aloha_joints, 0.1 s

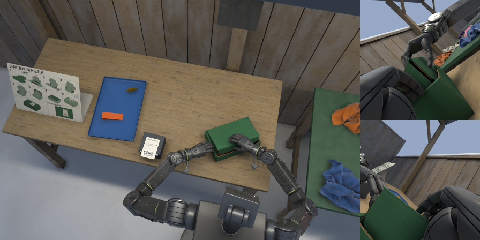R joints 36 32 -47 100 91 -31 -34, 558 18 924, 15 65 -74, 43 63 65, 40, tips 12 12 105, 18 64 105, 3 64 105, -11 68 102, -23 69 92. L joints 6 48 -24 111 -78 30 118, 509 136 872, 37 -51 -78, -40 67 -63, 44, tips 12 -11 104, 17 -67 105, 3 -68 105, -11 -68 103, -23 -70 92. Torso joints 710. Base. Camera -124 116 2594, 42 11 -90, 20 -98 -2
[0.113, 0.841, -0.411, 1.943, -1.356, 0.515, 2.053, 0.54, 0.012, -0.011, 0.104, 0.017, -0.067, 0.105, 0.003, -0.068, 0.105, -0.011, -0.068, 0.103, -0.023, -0.070, 0.092, 0.631, 0.555, -0.817, 1.738, 1.588, -0.542, -0.598, 0.50, 0.012, 0.012, 0.105, 0.018, 0.064, 0.105, 0.003, 0.064, 0.105, -0.011, 0.068, 0.102, -0.023, 0.069, 0.092, 0.710, 0.000, 0.000, 0.000]

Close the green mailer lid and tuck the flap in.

[0.122, 0.841, -0.428, 1.932, -1.374, 0.518, 2.064, 0.36, 0.013, -0.011, 0.104, 0.018, -0.062, 0.105, 0.004, -0.053, 0.102, -0.011, -0.068, 0.103, -0.023, -0.070, 0.092, 0.615, 0.552, -0.814, 1.734, 1.596, -0.539, -0.627, 0.32, 0.010, 0.018, 0.104, 0.017, 0.064, 0.105, 0.003, 0.066, 0.105, -0.011, 0.067, 0.102, -0.023, 0.070, 0.092, 0.709, 0.000, 0.000, 0.001]
